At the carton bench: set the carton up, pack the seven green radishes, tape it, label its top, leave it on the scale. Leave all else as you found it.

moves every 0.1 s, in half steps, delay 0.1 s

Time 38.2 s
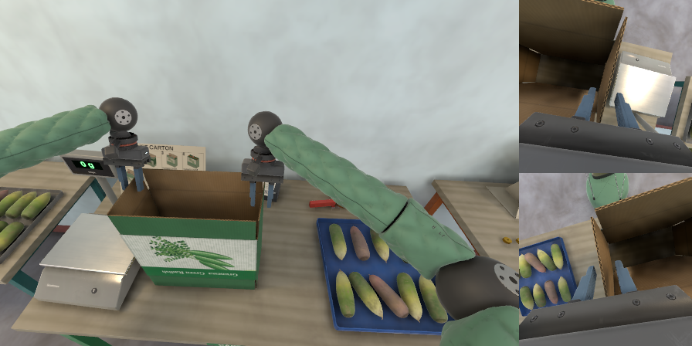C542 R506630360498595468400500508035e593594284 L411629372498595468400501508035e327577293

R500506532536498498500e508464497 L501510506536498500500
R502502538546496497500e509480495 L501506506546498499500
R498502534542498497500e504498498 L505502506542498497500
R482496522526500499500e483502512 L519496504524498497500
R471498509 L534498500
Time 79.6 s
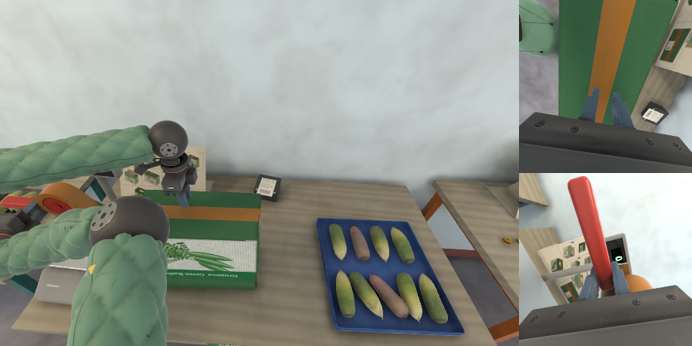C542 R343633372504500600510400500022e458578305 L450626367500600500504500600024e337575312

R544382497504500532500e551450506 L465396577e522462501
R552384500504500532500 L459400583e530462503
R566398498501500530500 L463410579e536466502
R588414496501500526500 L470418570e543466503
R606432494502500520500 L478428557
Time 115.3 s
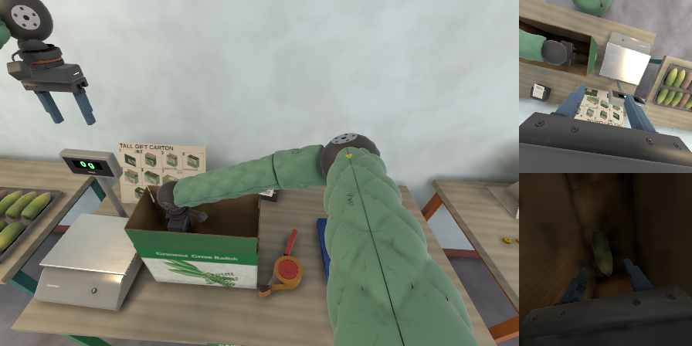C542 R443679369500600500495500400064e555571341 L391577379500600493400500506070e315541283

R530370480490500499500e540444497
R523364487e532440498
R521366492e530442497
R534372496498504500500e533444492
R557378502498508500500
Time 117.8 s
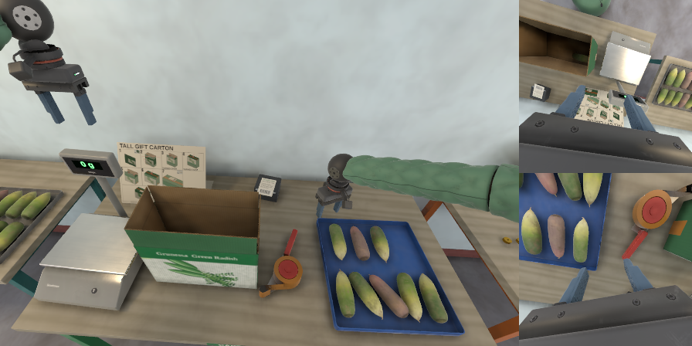C542 R573676386500600499404499472064e629557290 L391577379500600493400500506070e314541282

R580572511504538500500e482526520
R569560508502532498500
R557548507502526498500
R543538505502522498500
R527522503502514500500
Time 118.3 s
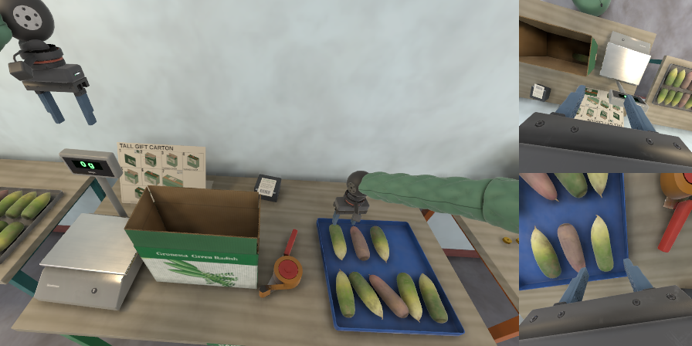C542 R591692389500600500400500499064e628561291 L391577379500600493400500506070e314541282

R510506501
hold
hold
R497526492500500498511
R499560490
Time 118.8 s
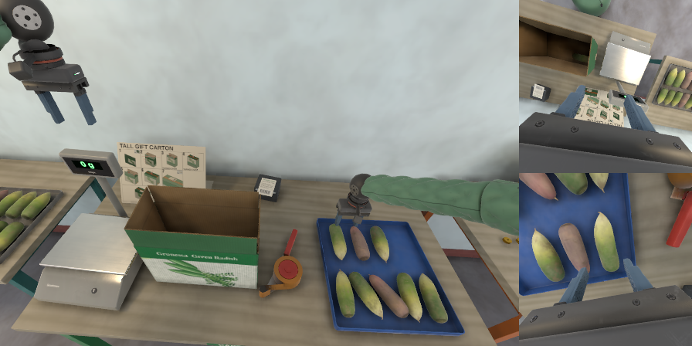C542 R593694389500600501400500503064e627562291 L391577379500600493400500506070e314541282

R499580490500502500500e459546543
R501586492e455550543
R499576494e454552542
R499566494e458550533
R500552496e459546531
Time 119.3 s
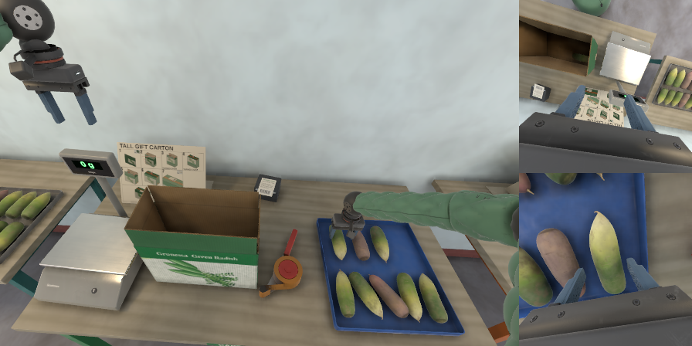C542 R593718388500600500400500504075e619573299 L391577379500600493400500506070e314541282

R500536496
R498518496
hold
hold
hold
hold
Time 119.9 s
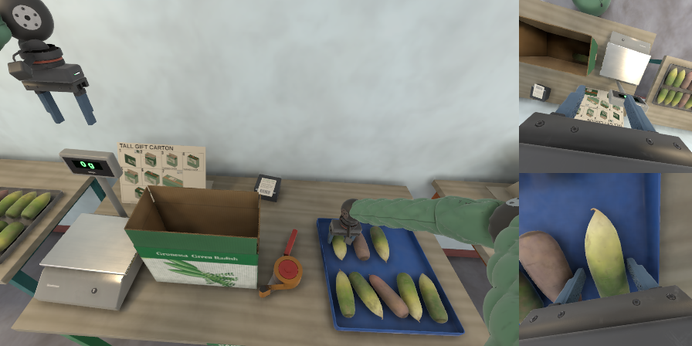C542 R593724388500600500400500504075e616577301 L391577379500600493400500506070e314541282

hold
R500496498
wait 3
R500494496500500500497
hold
R500496498500500500497
hold
R498496498500500500497
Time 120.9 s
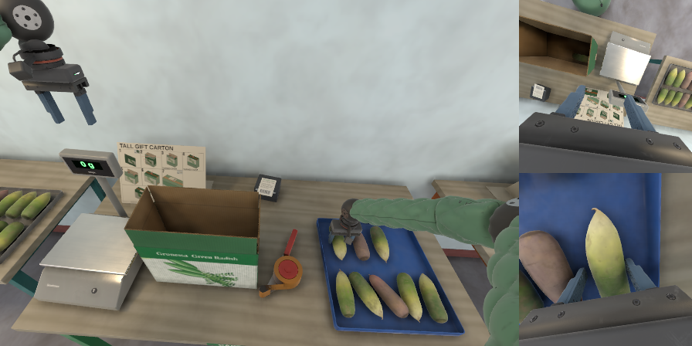C542 R593724388500600500400500504069e616577301 L391577379500600493400500506070e314541282

hold
R500494496502500500497
R500494496
R500496496500500498497
hold
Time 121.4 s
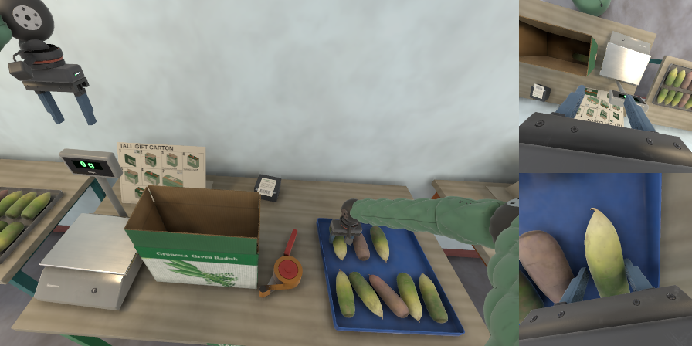C542 R593724387500600501400500504060e616577301 L391577379500600493400500506070e314541282

R500496498500500500497
hold
R500494498500500500497
hold
R498494496500500500497
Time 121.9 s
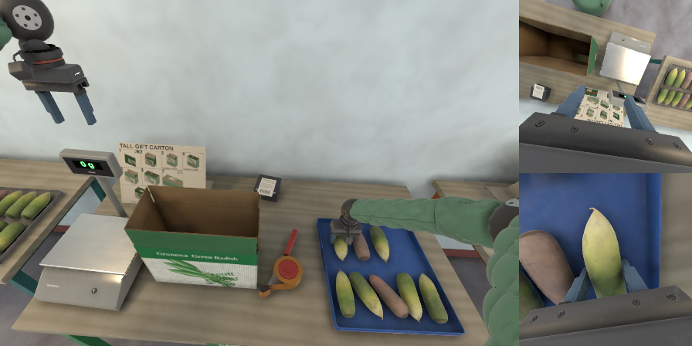C542 R593724388500600500400500504054e616577301 L391577379500600493400500506070e314541282

hold
R498496498500500500497
hold
R500478498
R500448496
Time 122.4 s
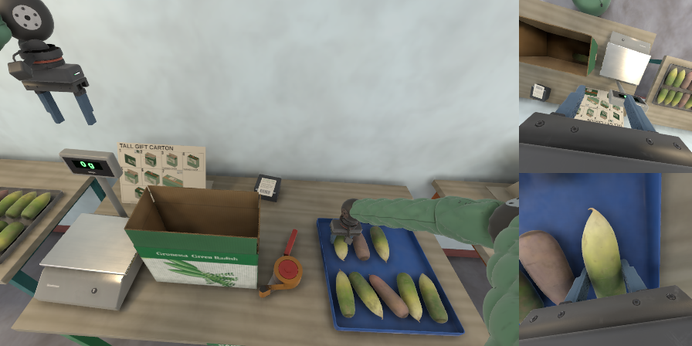C542 R593723387500600500400500504053e617576300 L391577379500600493400500506070e314541282

R494412497500498500500
R481382494500492500500e525452487
R463372490500484500500e523450487
R442372489500474500500e517458490
R424384487498466500500
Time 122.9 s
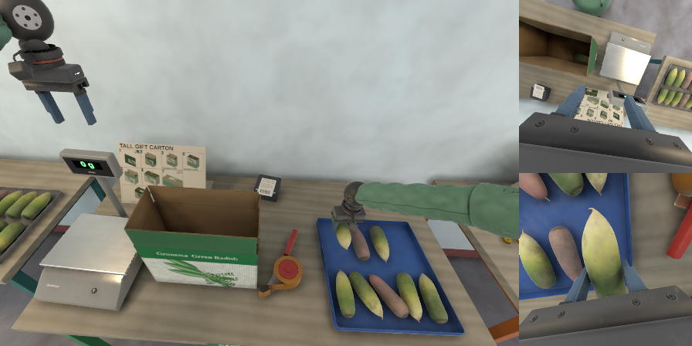C542 R588698386500600501400500495053e625564294 L391576379500600493400500506070e314541282

R414392486498462500500
R404392485498458502500
R405394483498456502500
R407398483498458500500e486480522
R405396483498458500500e481480528
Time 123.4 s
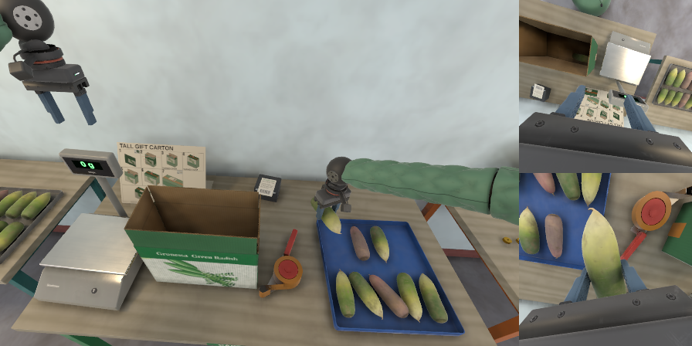C542 R562667383500600499410500456053e629555290 L391577379500600493400500506070e314541282

R403392483498456502500e478480533
R405398483496458502500
R401402483498458500500
R395408482498458500500
R385414481498460502500e453486560
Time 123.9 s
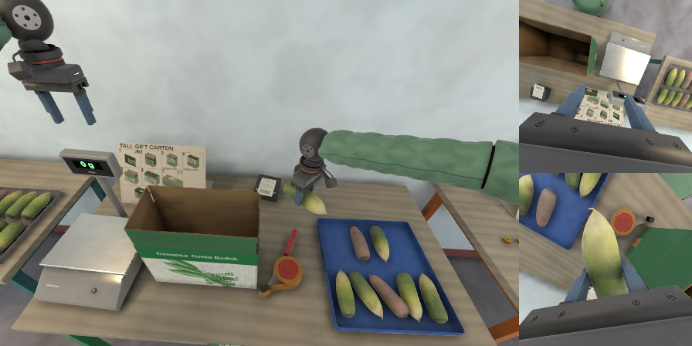C542 R536641379500600498435498424053e625549296 L391577379500600493400500506070e314541282

R383426481498462502500e442482569
R375438478498464502500e434486574
R372452476498466500500e425490579
R368464477500468500500e419492580
R366476477500472502500e409498581
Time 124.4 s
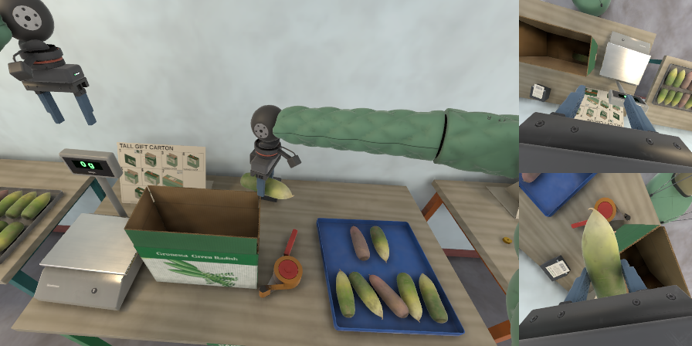C542 R502627374500600496464497407053e610545313 L391577379500600493400500506070e314541283

R364486475500474502500e401504582
R366492477500476500500e394506579
R366502477498478500500e388508575
R364514475498478502500e383516570
R381536480500480502500e388528559
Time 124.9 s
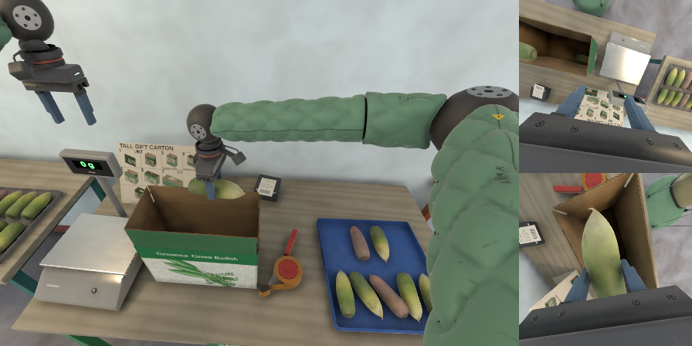C542 R466627368500600495486495401053e583545332 L391577379500600493400500506070e314541283

R399568483500484502500e397544548
R426600488500490500500e412560536
R455620493e428568524
R475628495500498500500e443574515
R483628494498498502500e445574510
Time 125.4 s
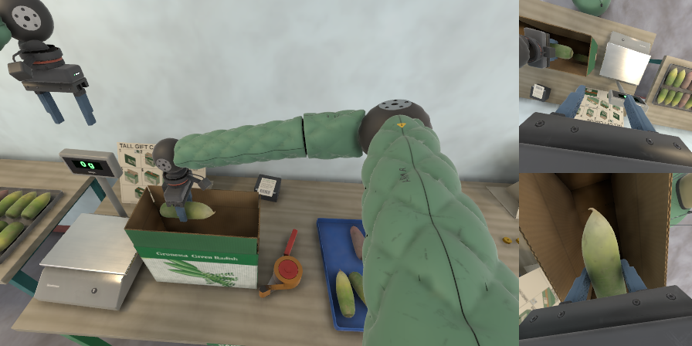C542 R447655366501600494495494400053e564559340 L391577379500600493400500506070e315540283

R481632490494500501500e444580506
R474626483490502501500e440586503
R465630474486502502500e432592500
R460622468484500500500e423590497
R462620466482500500500e421592493
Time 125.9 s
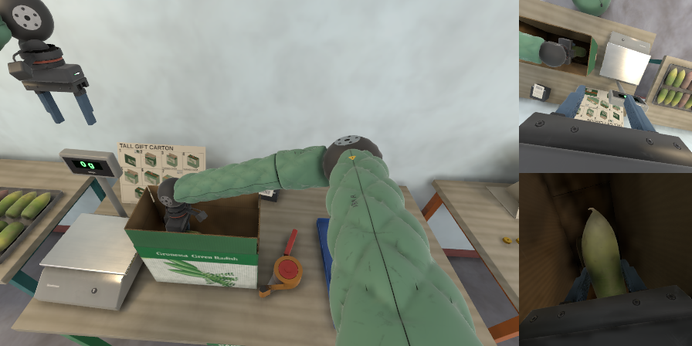C542 R438691361500599483495483402053e549580340 L391577379500600493400500506070e315540283

R469612473484502502500e430590486
R480602482490502501500e438580483
R491590489496500500500e446566484
R500576496e456554485
R504558500e464544486
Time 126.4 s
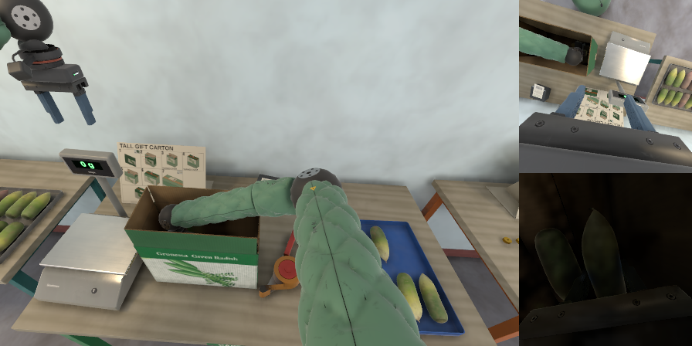C542 R433716357499597474495474404053e538595338 L391577379500600493400500506070e315540283

R502536500
hold
hold
R502498498
hold
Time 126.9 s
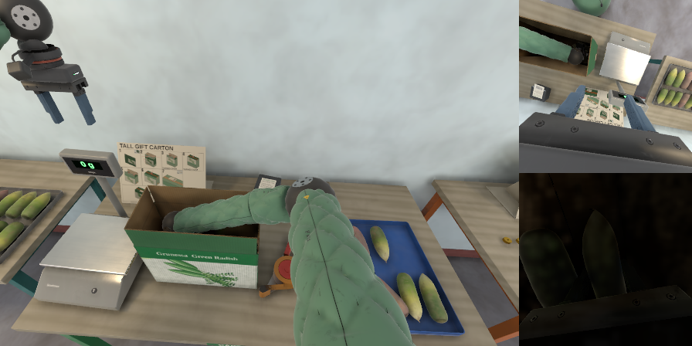C542 R433723357499597475495475403053e535601336 L391577379500600493400500506070e315540283

hold
R500496498
hold
hold
hold
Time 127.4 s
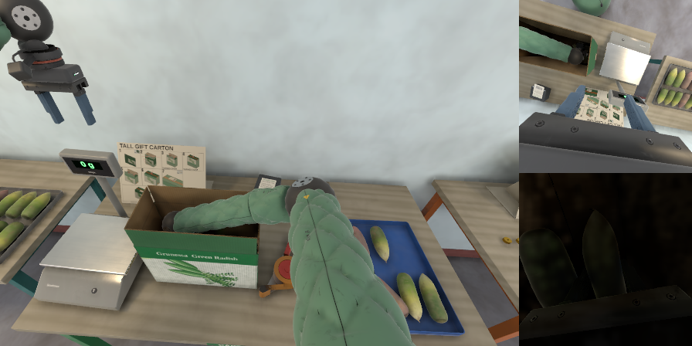C542 R433723357499597475495475403053e535601336 L391577379500600493400500506070e315541283

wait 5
R502496498500500500511
hold
hold
R500496498
hold
hold
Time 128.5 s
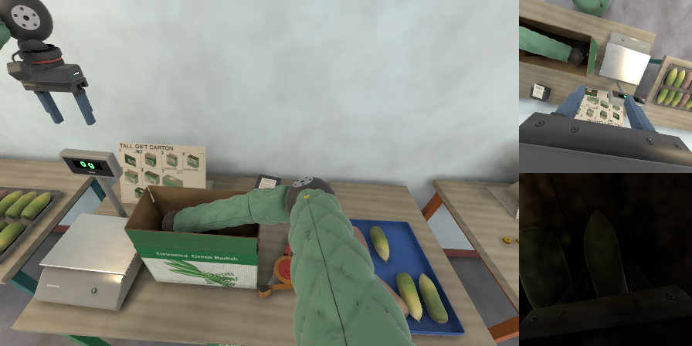C542 R433723357499597475495475403064e535600336 L391577379500600493400500506070e315540283

R502480498
R502452496
R504416500
R508386503502500502500e526442519
R521372510508500501500
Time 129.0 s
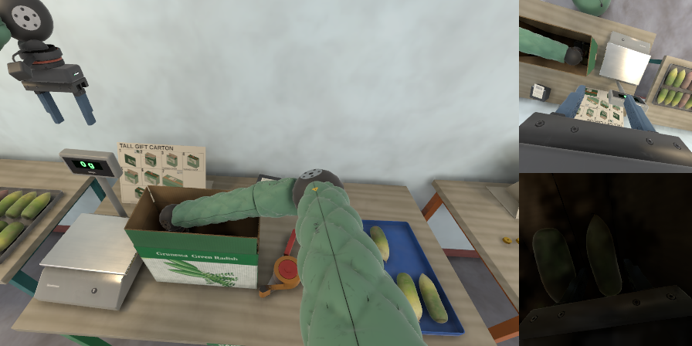C542 R434707357499597475495475403064e541592338 L391577379500600493400500506070e315541283

R537368524516500500500
R546372529518500498500e552424510
R546368531518500498500e551422506
R537368524516500498500e543428503
R532364516512500499500e536428502
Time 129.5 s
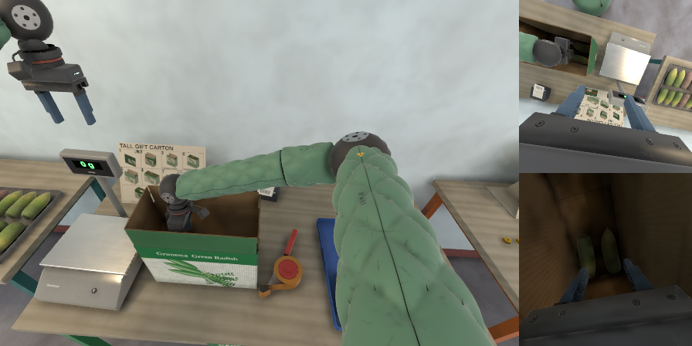C542 R445673365499600491495491401064e559569340 L391577379500600493400500506070e315540283

R527360509508500499500
R525362503
R536372496500502498500e533444492
R558380493498504496500e547442485
R587404490495508494500
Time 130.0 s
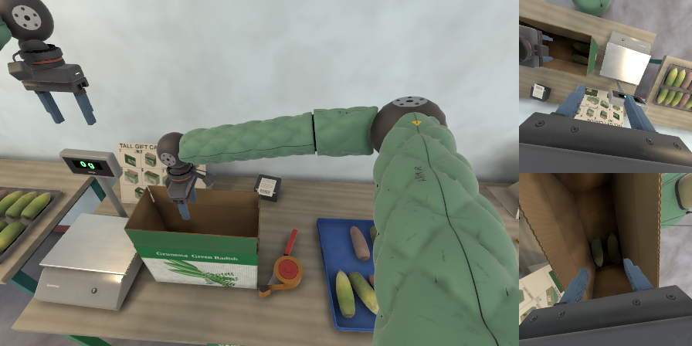C542 R455637366500600495493495400064e574550337 L391577379500600493400500506070e315540283

R617438486495514494500
R633470485495516493500
R637488484495516491500e585492448
R635500484495516491500e580494444
R639506484495518491500e579502438
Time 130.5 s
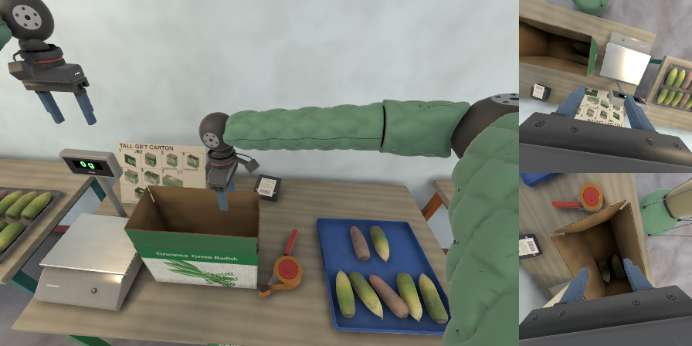C542 R490629362505599490479492403064e601545320 L391577379499600493400500506070e315541283

R637512484493518491500e573510437
R637522482493520489500e567512438
R633534483495524489500e556510443
R627544485494526487500
R623556484492526487500
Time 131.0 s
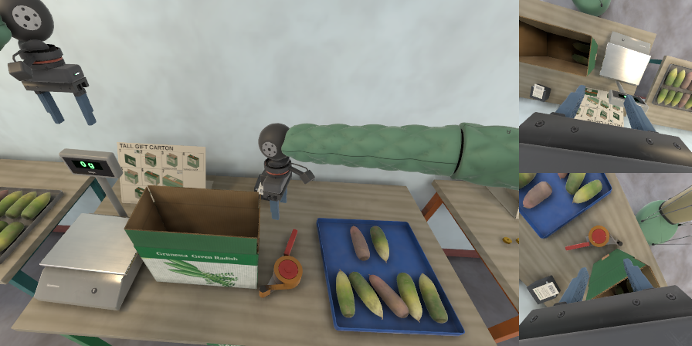C542 R527637358512598483458489410064e622547300 L391576379500600493400500506070e314541283

R615566485492526487500
R611574485492528485500
R607582486492530485500e507518489
R601586484492530485500e502518496
R601588484492532485500e498522500
